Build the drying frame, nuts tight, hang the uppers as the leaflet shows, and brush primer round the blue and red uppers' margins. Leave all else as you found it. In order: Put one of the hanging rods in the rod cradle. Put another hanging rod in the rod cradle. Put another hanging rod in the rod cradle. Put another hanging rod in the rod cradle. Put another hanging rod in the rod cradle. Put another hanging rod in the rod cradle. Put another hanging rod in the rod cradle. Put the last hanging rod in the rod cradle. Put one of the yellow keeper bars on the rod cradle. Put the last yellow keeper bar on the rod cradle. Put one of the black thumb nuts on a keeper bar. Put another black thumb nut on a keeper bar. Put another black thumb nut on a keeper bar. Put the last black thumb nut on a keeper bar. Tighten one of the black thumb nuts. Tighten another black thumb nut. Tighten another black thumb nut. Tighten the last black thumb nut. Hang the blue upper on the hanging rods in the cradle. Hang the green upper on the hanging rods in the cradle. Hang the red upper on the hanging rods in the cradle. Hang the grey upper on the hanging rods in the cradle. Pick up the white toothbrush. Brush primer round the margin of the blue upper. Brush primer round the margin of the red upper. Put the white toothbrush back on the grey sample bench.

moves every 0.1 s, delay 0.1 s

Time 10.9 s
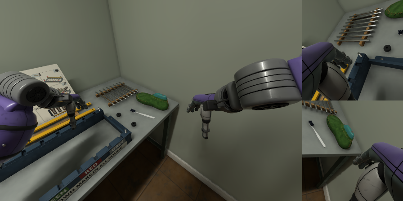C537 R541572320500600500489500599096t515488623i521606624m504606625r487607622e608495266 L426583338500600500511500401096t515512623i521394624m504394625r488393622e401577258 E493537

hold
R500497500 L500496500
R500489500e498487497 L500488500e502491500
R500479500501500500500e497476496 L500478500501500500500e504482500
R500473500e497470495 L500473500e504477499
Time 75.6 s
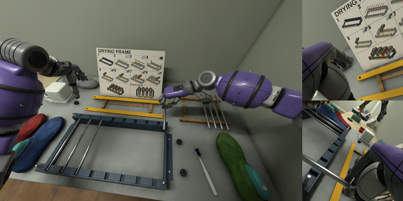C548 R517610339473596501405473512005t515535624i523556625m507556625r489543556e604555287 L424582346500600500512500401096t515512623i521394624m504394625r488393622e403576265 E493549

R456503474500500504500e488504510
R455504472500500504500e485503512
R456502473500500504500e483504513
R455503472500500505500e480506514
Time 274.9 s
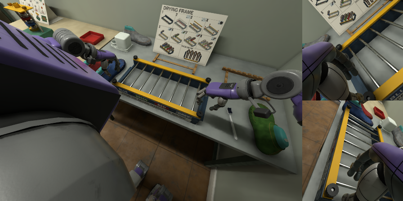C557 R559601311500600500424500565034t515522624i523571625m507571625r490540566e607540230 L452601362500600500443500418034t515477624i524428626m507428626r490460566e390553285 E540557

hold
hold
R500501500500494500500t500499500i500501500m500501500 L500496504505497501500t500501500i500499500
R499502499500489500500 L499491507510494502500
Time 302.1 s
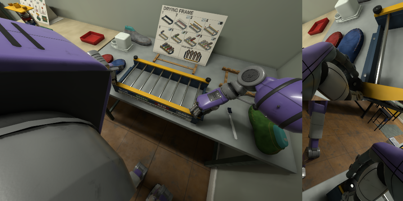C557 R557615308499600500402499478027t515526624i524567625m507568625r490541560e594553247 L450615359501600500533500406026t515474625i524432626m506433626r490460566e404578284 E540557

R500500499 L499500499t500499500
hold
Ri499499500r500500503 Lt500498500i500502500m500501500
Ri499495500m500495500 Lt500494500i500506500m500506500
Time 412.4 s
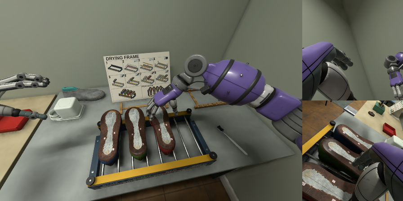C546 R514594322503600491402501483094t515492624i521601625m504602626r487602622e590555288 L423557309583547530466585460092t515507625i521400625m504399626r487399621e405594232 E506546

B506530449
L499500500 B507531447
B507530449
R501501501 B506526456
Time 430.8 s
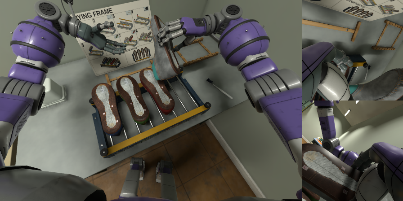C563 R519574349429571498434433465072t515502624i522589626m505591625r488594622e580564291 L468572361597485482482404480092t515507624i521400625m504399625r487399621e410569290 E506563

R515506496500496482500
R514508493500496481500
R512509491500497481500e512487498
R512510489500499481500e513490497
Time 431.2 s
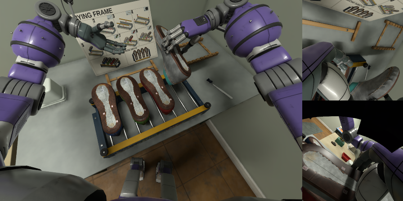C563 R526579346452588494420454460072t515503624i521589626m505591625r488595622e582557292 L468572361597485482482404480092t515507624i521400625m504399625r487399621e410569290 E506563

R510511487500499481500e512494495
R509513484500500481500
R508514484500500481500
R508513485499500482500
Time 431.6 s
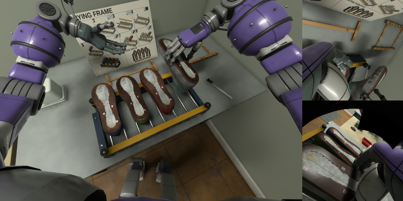C563 R532585340479598494411479460072t514503624i521589626m505591625r488595621e588555290 L468572361597485482482404480092t515507624i521400625m504399625r487399621e410569290 E506563

R507512486499500484500
R506509488500500487500t502544493
R504505493500500492500
hold
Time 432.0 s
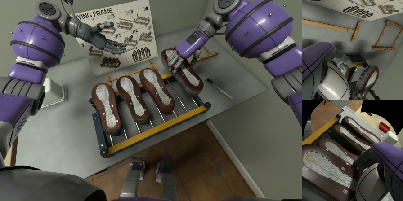C563 R535591335501600494408499460072t514503625i521589626m505592625r488595621e591554289 L468571361597485482482404480092t515507624i521400625m504399625r487399621e410569290 E506563

hold
hold
hold
Rt503543492i499477498m499487499
R499496499
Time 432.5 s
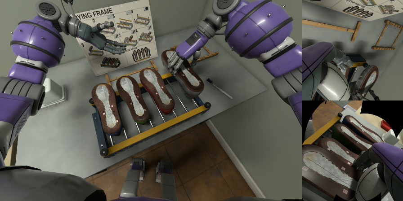C563 R535591335502600494408499460072t514503625i521590626m505592625r488595621e591554289 L468571361597485482482404480092t515507624i521400625m504399625r487399621e410569290 E506563

hold
hold
hold
R500512500498498499500
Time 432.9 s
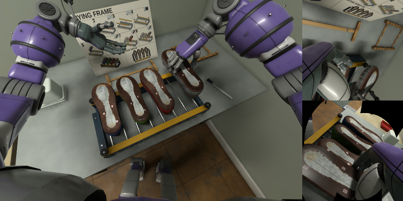C563 R535590335502600494408499460072t515503625i521590626m504592625r487595621e591554289 L468571361597485482482404480092t515507624i521400625m504399625r487399621e410569290 E506563

R500526500496496498500
R500534499
R500531500
R501524500
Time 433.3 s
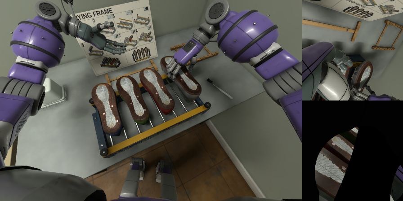C563 R535600334504599490410499457072t515504625i521590626m504592625r487595621e588557289 L468572361597485482482404480092t515507624i521400625m504399625r487399621e410569290 E506563

R500515500
R500506500
hold
hold
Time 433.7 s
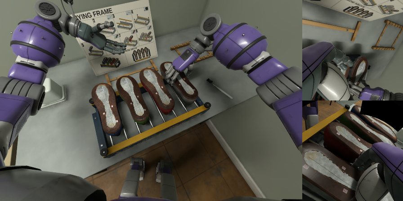C563 R535608335504599490410499457072t516504625i521590626m504592625r487595621e586560289 L468571361597486482482404480092t515507624i521400625m504399625r487399621e410569290 E506563

hold
hold
hold
R500502500
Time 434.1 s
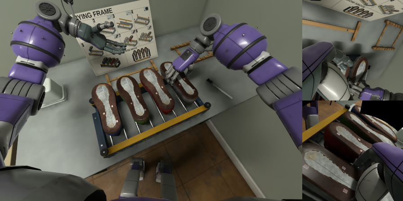C563 R536608335504599490410499457072t516504625i521590626m504592625r487595621e587560289 L468572361597485482482404480092t515507624i521400625m504399625r487399621e410569290 E506563

hold
hold
Rt501543493m501487499r500493501
hold
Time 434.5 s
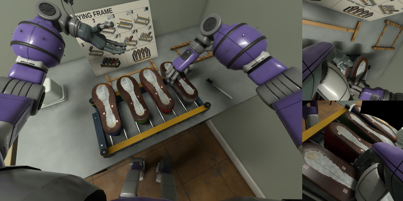C563 R536608335504599490410499457072t516503625i521590625m504592625r487595621e586560289 L468572361597485482482404480092t515507624i521400625m504399625r487399621e410569290 E506563

Rt500527498i500486500m500492500r500496500
Rt500505500i500498500m500499500r500499500
Rt500499500i500501500m500501500r500501500
Rt500499500i500502500m500502500r500502500
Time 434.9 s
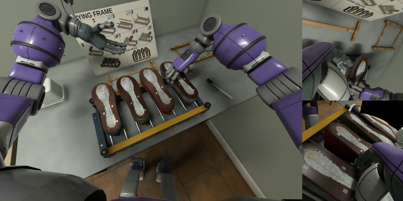C563 R535608335504599490410499457074t516503625i521590625m504592626r487595621e586560289 L468572361597485482482404480092t515507624i521400625m504399625r487399621e410569290 E506563

Rt500499500i500502500m500502500r500502500
Rt500499500i500502500m500503500r500503500
Rt500492500i500507500m500507500r500507500
Rt500490500i500506501m500509500r500509500
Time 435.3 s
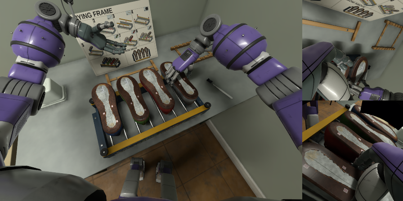C563 R536608335504599490410499457079t516500624i521593625m504595625r487598621e586560289 L468571361597485482482404480092t515507624i521400625m504399625r487399621e410569290 E506563

Ri500505501m500506500r500506500
Rt500498500i500503500m500501500r500501500
Rr500497500
Rt499501500m500499500
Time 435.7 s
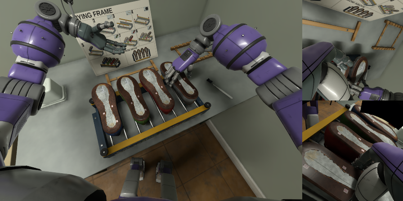C563 R536608335504599490410499457095t516491624i521600626m504603626r487605622e586560289 L468571361597485482482404480092t515507624i521400625m504399625r487399621e410569290 E506563

R500496500e502495501
R500487500
R500477500
R500470499
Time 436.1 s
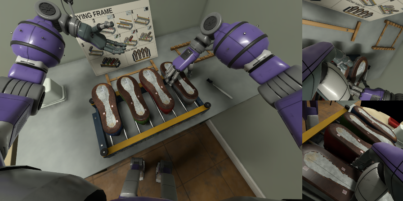C563 R536606335504599490410499457095t515492624i521602626m504602626r487603622e587559289 L468571361597485482482404479092t515507624i521400625m504399625r487399621e410569290 E506563

R500467500
R500471501
R500481500
R501491500
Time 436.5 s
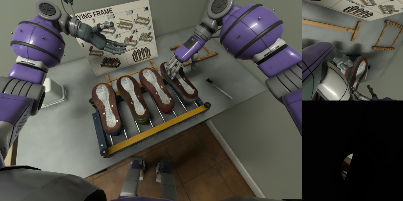C563 R535593335504599490410499457095t515492624i521602626m504602626r487603622e588554290 L468572361597485482482404480092t515507624i521400625m504399625r487399621e410569290 E506563

hold
R500500500
hold
B501499500
B503494500
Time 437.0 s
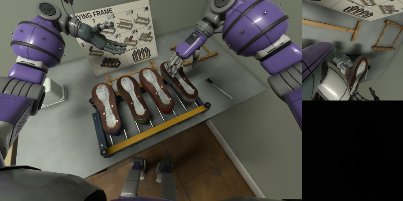C563 R536591335504599490410499457095t515492624i521602626m504602626r487603622e589553291 L468572361597485482482404480092t515507624i521400625m504399625r487399621e410569290 E506563

B507487500
B512480500
B516474500
B518470500
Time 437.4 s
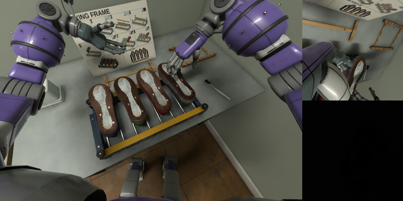C563 R536591335504599490410500457095t515492624i521602625m504602626r487603622e589553291 L468571361597485482482404479092t515507624i521400625m504399625r487399621e411569291 E506563

B519467500
B520467500
B519468501
B517472501
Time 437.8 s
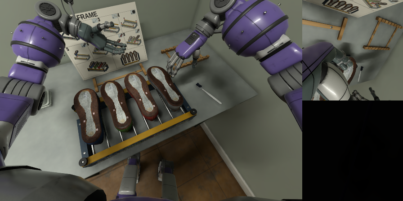C563 R536591335504599490410499457095t515492624i521602625m504602626r487603622e589553291 L468572361597485482482404480092t515507624i521400625m504399625r487399621e410569290 E506563

B514477500
B510483500
B506491500
hold
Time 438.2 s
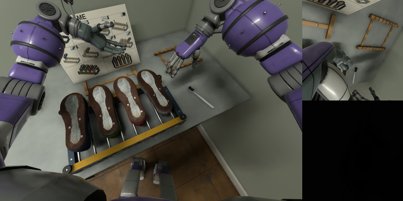C563 R535591335504599490410499457095t515492624i521602625m504602626r487603622e588553290 L468572361597486482482404480092t515507624i521400625m504399625r487399621e410569290 E506563

R498499499500500500500
hold
hold
hold
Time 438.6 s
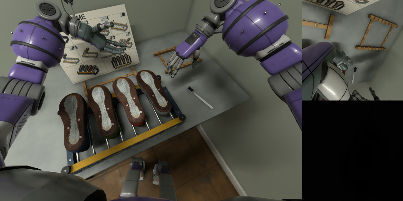C563 R536591335504599490410499457095t515492624i521602625m504602626r487603622e589553291 L468572361597485482482404480092t515507624i521400625m504399625r487399621e411569290 E506563

R500500501
hold
hold
hold
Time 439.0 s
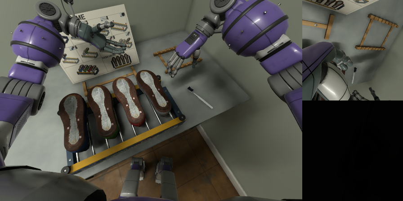C563 R536591335504599490410499457095t515492624i521602625m504602626r487603622e589553291 L468572361597485482482404480092t515507624i521400625m504399625r487399621e410569290 E506563

hold
Ri499500500m500495500r500499500
Rt500499500i498502499m500476495r500483500
Rt500497500i496503499m501451476r501454488
Rt500496499i495504498m502452458r503440458
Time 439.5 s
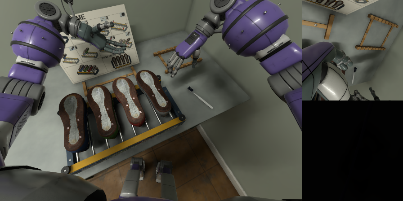C563 R535591335504599490410499457088t515491624i519602625m504586623r487593622e589553291 L468572361597485482482404480092t515507624i521400625m504399625r487399621e410569290 E506563

Rm502468456r503456450
Rr502483461
Rr500499482
Rm500499496r500501492
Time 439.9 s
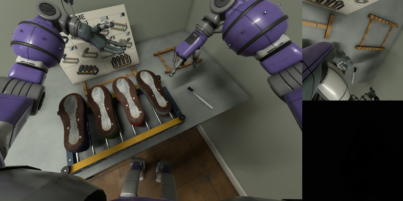C563 R535591335504599490410499457072t515488623i515606624m506544577r490540572e589553291 L468572361597485482482404480092t515507624i521400625m504399625r487399621e410569290 E506563

hold
hold
hold
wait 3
R509512498501498500500t500502501i500494502
